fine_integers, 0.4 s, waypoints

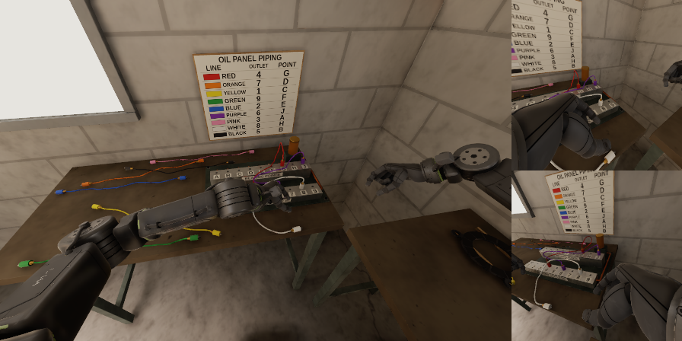R 495 -346 179, -25 65 -72, 97 20 -15, 17, tips 13 19 105, 13 60 105, 5 36 62, -8 34 56, -18 33 50. L 459 -93 153, -7 -69 -72, -100 6 3, 17, tips 13 -19 105, 13 -60 105, 5 -37 63, -9 -33 56, -18 -33 50. Base. Head 0 42. Camera 129 -4 572, 75 0 -67, 0 -100 0
49479,-34579,17872,-15851,-18285,-4690,1663,1275,1904,10463,1286,6026,10521,541,3628,6192,-845,3375,5570,-1784,3280,4997,45944,-9283,15281,17114,-17960,6573,1703,1269,-1883,10466,1276,-5982,10529,525,-3710,6305,-857,-3318,5614,-1788,-3275,4982,0,0,0,7,7333

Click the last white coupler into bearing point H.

49920,-34571,17683,-15850,-18260,-4637,1645,1273,1869,10470,1259,6037,10499,540,3609,6185,-848,3379,5565,-1805,3327,4934,46368,-9245,15075,17107,-17933,6527,1697,1239,-1846,10481,1261,-5980,10527,517,-3706,6344,-865,-3322,5590,-1733,-3283,4920,243,49,2,6,7332
